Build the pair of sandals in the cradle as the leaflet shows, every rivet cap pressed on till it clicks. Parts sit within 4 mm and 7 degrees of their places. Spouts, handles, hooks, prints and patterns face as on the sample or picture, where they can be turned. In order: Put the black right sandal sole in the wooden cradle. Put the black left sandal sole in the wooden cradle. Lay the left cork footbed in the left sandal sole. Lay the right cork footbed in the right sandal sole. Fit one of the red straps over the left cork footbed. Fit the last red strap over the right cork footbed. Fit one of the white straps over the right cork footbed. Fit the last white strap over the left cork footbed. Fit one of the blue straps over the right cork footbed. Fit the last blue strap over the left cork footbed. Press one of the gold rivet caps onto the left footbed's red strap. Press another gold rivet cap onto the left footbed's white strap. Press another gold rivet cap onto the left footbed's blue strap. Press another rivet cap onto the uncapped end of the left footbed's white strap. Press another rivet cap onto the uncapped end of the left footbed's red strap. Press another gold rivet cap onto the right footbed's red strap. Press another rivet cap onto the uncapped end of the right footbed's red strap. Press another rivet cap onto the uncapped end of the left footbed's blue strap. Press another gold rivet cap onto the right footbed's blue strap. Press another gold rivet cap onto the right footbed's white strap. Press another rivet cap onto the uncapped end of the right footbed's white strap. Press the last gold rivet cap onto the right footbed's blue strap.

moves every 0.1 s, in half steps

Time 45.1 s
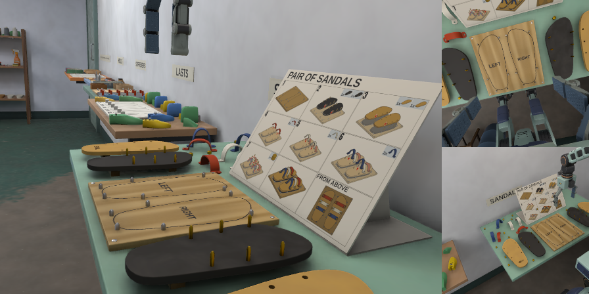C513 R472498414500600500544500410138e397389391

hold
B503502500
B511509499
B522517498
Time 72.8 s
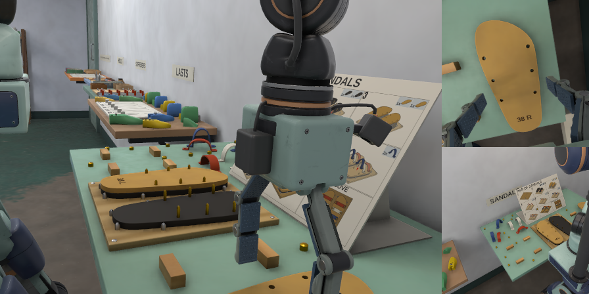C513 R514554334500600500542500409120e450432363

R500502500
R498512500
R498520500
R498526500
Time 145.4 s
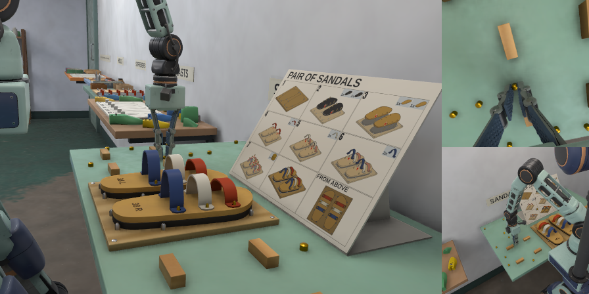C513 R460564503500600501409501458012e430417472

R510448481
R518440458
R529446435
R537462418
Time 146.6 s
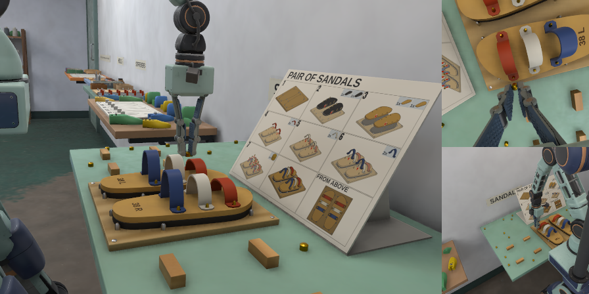C513 R480550459500600501409501458012e438404442

hold
hold
R500500500
hold
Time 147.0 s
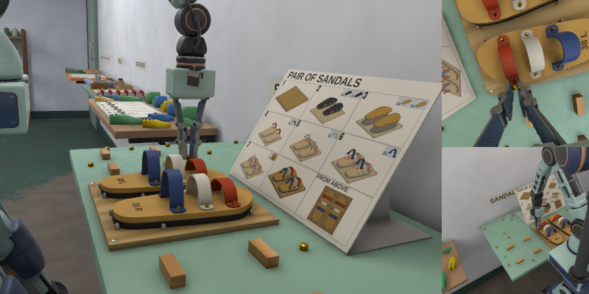C513 R481551458501600501409501458012e439405442

R500504498
R499508496
R501510498
R502510500
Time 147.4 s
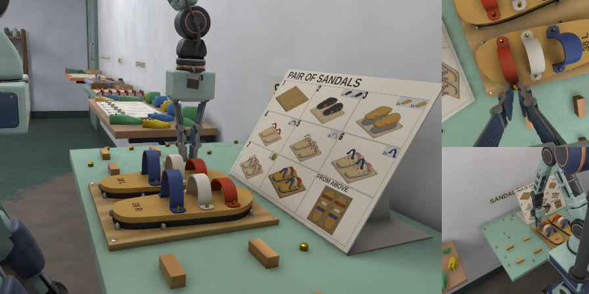C513 R481552457501600501409501458012e440405442

R500510500
R500510500
R500510500
R500512500
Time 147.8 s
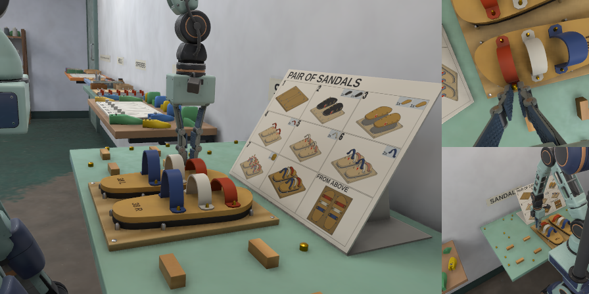C513 R481554457501600501409501458012e442407443

R498512500
R500514500
R500518500
R500524500
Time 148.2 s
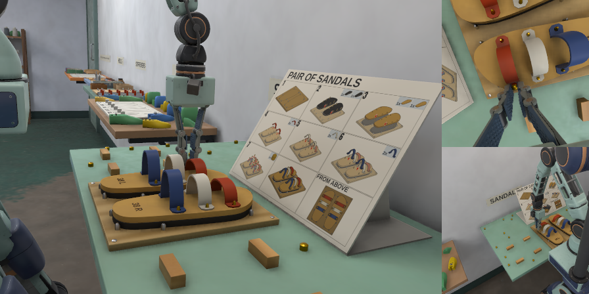C513 R481555457501600501409501458012e442407443

R498526500
R500502500
R500498500
R500498500500500500500
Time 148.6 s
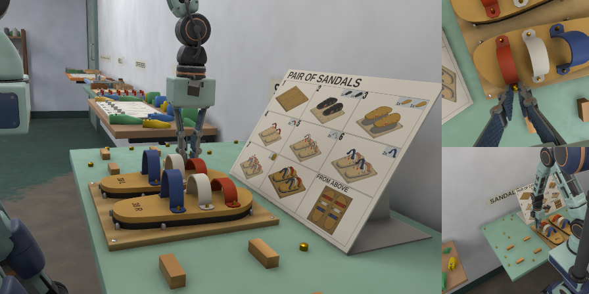C513 R481555457501600501409501458012e442407443

hold
hold
hold
R500498500500500500510
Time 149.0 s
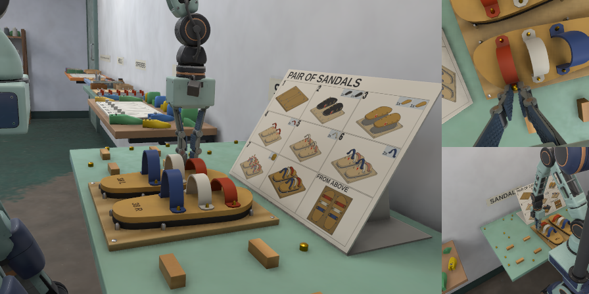C513 R481555457501600501409501458012e442407443

R500498500500500500509
hold
hold
R498490500
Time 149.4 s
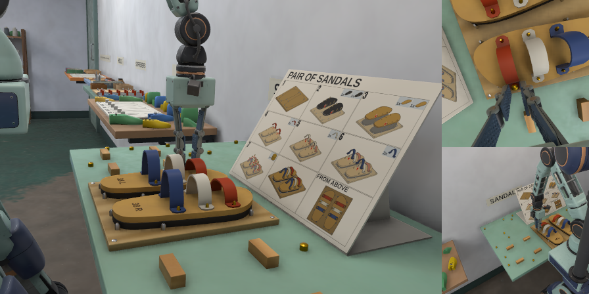C513 R481555457501600501409501458021e442407443

R499468502500498500500
R493458522500492500500
R482472560498478500500
R475492589498468500500
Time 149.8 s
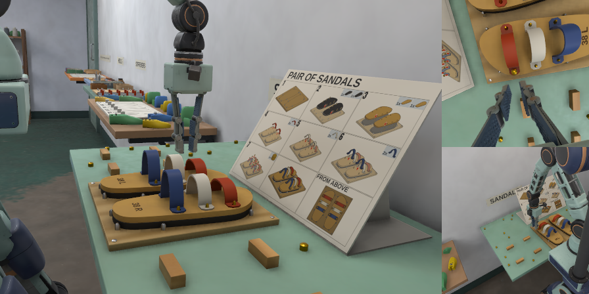C513 R478548466501600500415501448021e436404444

R473504598500466500500
R472508596500466500503
R471510598500464500500
R471512600502464500500
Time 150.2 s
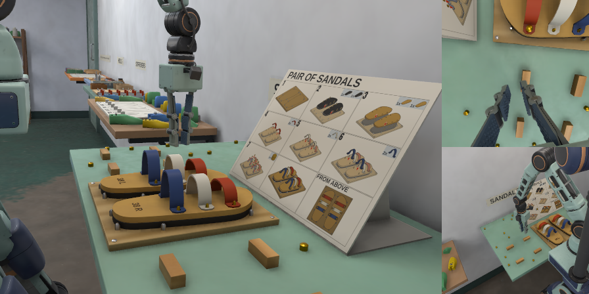C513 R472550488501600500432500427024e433407455

R471512598502464500500
R473512598500464500500
R473512598500466500500
R471512598502466501500
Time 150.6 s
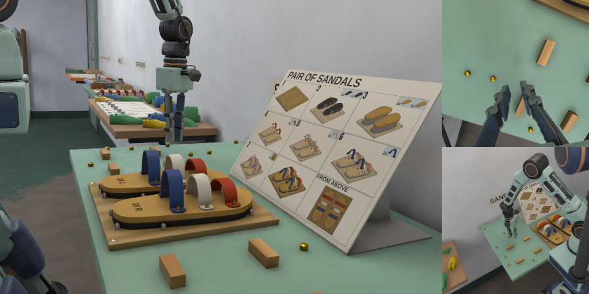C513 R466553510501600500454500411024e432413465

R471512598502464501500
R473512598502464500500e502536541
R473512598502466500500
R475510589502468500500
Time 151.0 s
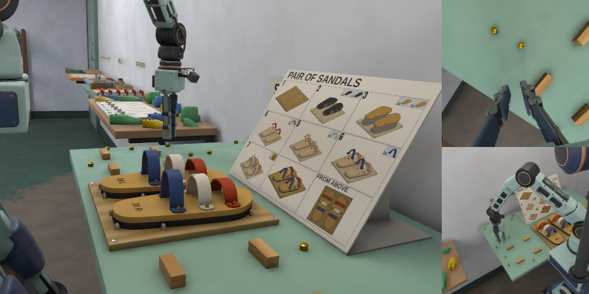C513 R459555531500600500479500402024e432421475

R478510576502472500500
R485506553502480500500
R492504527
R499500504
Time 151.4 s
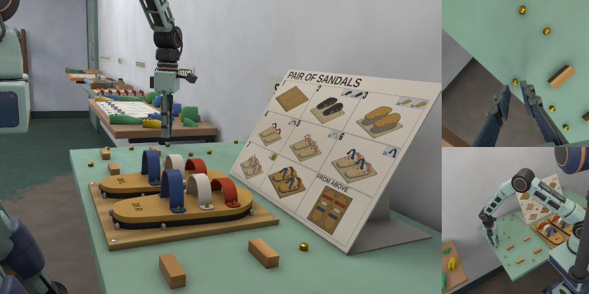C513 R457556541500600501491501400024e431427481

hold
hold
R500512498
R500522498
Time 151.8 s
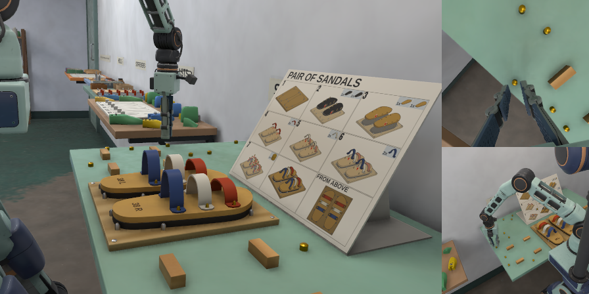C513 R457558540500600501491501400024e431427481

R500528500
R500526502
R500522500
R500516498
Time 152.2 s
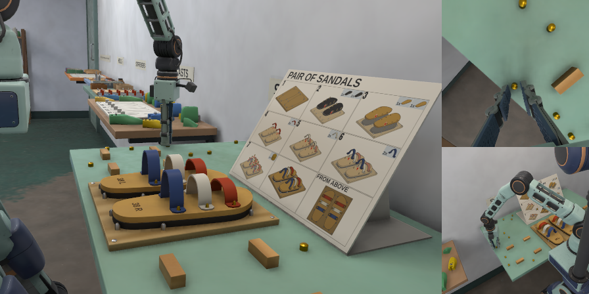C513 R457563540500600501491501400024e432431483

R500508500
hold
hold
R500500500500500500476
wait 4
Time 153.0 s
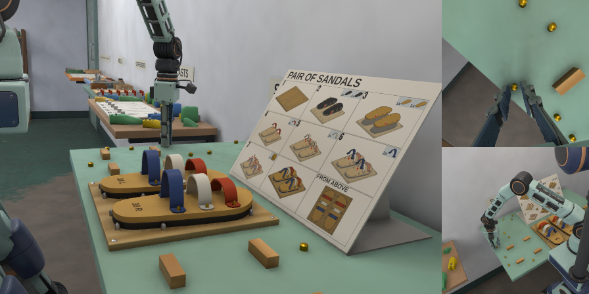C513 R457564540500600501491501400024e432431483

hold
hold
hold
hold
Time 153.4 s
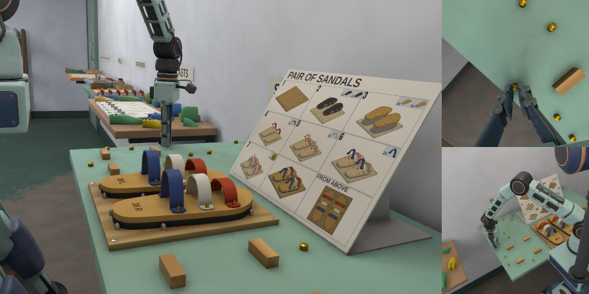C513 R457564540500600501491501400012e432431483

hold
R501496498
R502476485500506500500
R504454468500512500500
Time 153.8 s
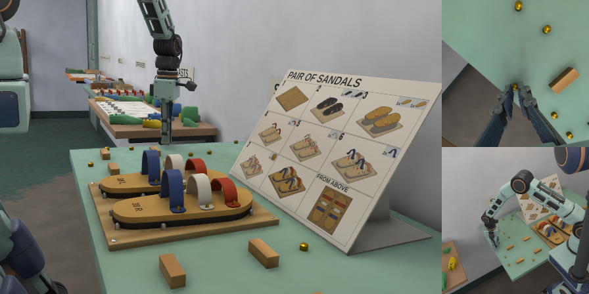C513 R457560538501600501488501401011e432429482

R509450438498520500500
R513462414498528500500
R514476402499534502500
R514484400498534500500
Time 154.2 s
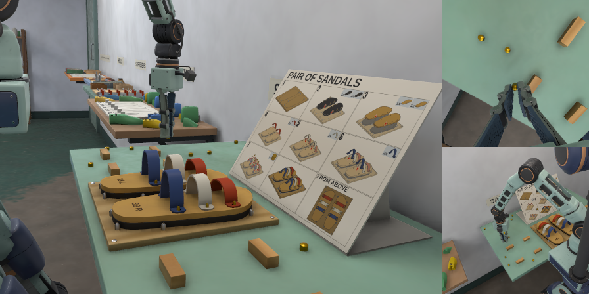C513 R460553519500600501466501406011e430417472

R515488397498534500500
R515488397498536500500
R513488398500536500500
R513490398498534500500
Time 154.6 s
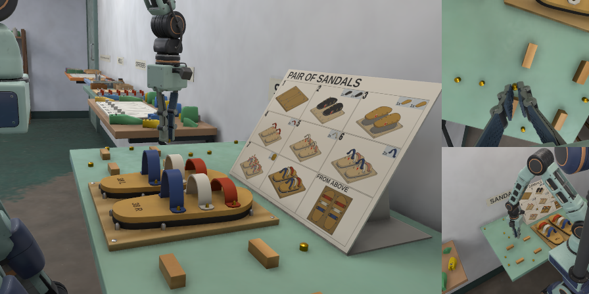C513 R463550496501600501442502418011e430408461

R516490399498534500500
R516488399498534500500
R515488397498534500500e505476445
R513490398498534500500e505480447
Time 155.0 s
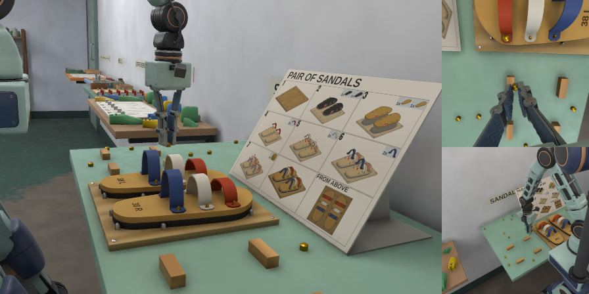C513 R466548474501600501423501436011e430402449

R514494400500534500500
R514498402500534500500
R513510418498528500500
R508522442498518500500
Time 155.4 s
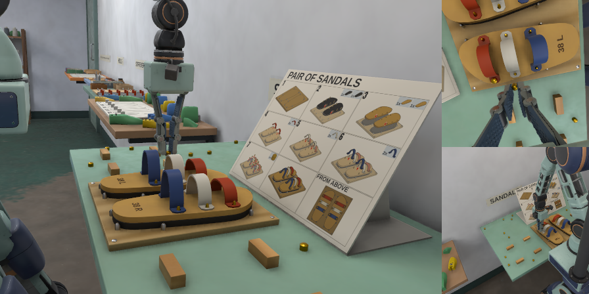C513 R469549454501600501410501456011e432400440

R505518470498510500500
hold
R500500500
hold
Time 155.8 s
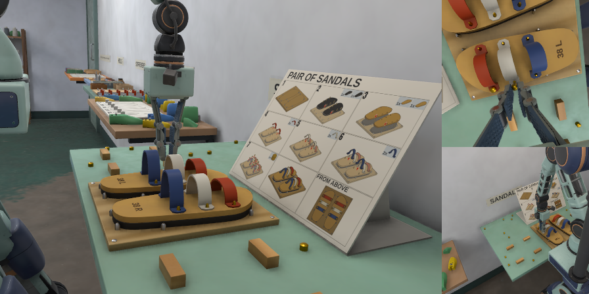C513 R470550452500600500409501458011e434401439

hold
R500504500
R501508498
R501510498
R500510500
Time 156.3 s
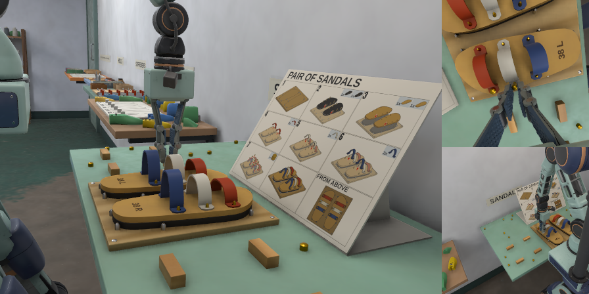C513 R470552451500600500409500458011e436402440

R500512500
R500512500
R500510500
R498510500500498500500
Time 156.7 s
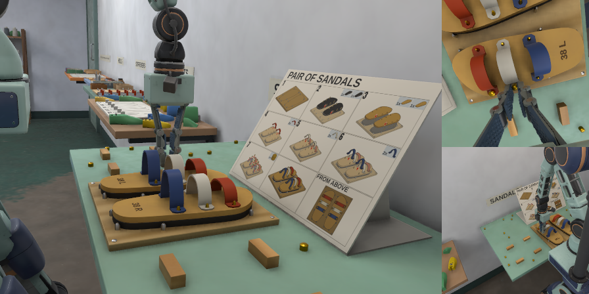C513 R470554451501600500409501458011e438403440

R498512500
R498514500
R498518500
R498522500
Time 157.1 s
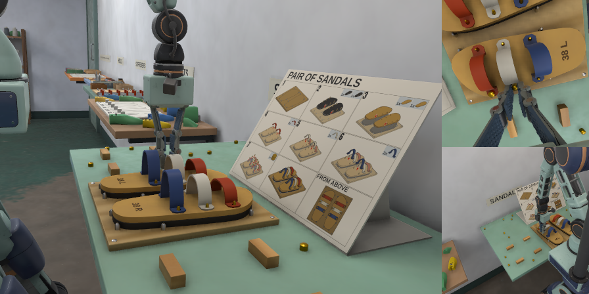C513 R470555451501600500410501457012e438404441

R499526502
R500500502
hold
hold
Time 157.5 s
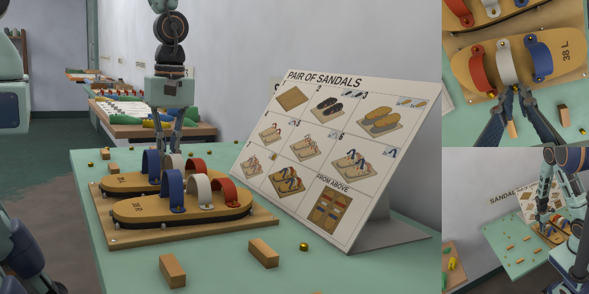C513 R470555451500600500410500457011e439404441

hold
hold
hold
R500500500
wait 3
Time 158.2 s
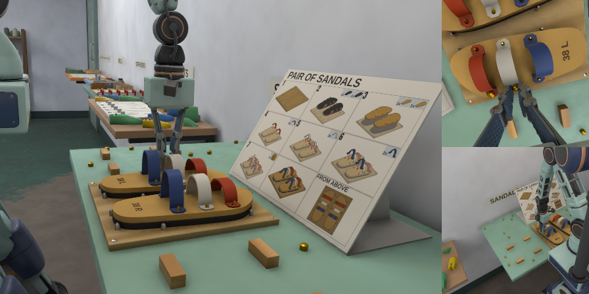C513 R470556451501600500410501457011e439404441

R500498500500500500510
hold
hold
hold
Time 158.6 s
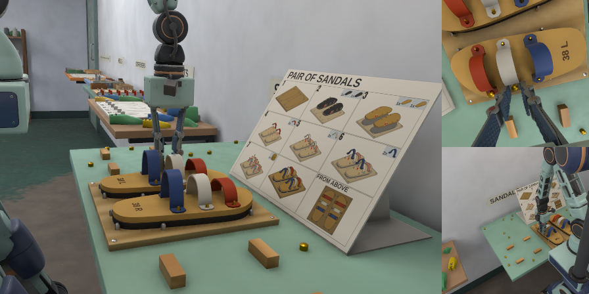C513 R470555451501600500410501457022e439404441

R500498500
R499480502
R494460508
R480462534
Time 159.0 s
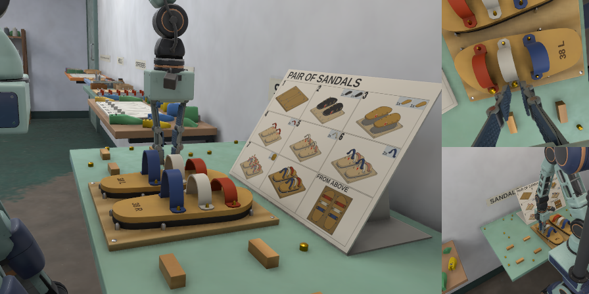C513 R470551452501600500410501457022e434401440

R467480566
R459496584
R458506589500502500503
R454512590
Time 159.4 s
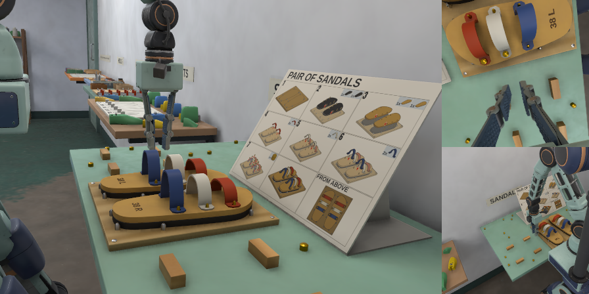C513 R461549469501600500409501458022e427400449

R454512588
R456512587
R456512587
R456512589
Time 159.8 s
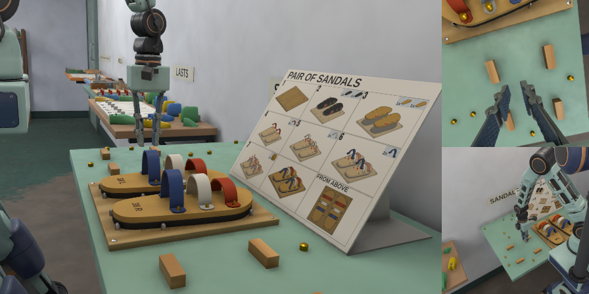C513 R452551486501600500409501458025e420404461

R458512587
R456512587
R456512587e477524541
R456512589
